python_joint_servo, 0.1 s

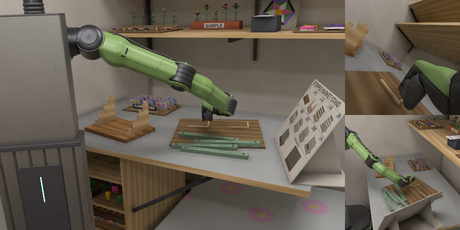R joints -27 67 43 61 61, 331 -631 57, 52 12 -85, 82 21 53, 0, tips 21 44 81, 18 48 125, 6 44 75, -10 40 66. Torso joints 694. Base. Camera -1161 -301 559, 95 -11 -30, -13 -99 -3
arm.servo_j([-0.471, 1.167, 0.751, 1.064, 1.064])
arm.gripper.move(0.000)
arm.move_thumb(0.021, 0.044, 0.081)
arm.move_index(0.018, 0.048, 0.125)
arm.move_middle(0.006, 0.044, 0.075)
arm.move_ring(-0.010, 0.040, 0.066)
torso.move(0.694)
base.move(0.000, 0.000, 0.000)

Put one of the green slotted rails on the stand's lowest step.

arm.servo_j([-0.473, 1.170, 0.751, 1.066, 1.066])
arm.move_thumb(0.021, 0.044, 0.080)
arm.move_index(0.017, 0.048, 0.125)
torso.move(0.689)
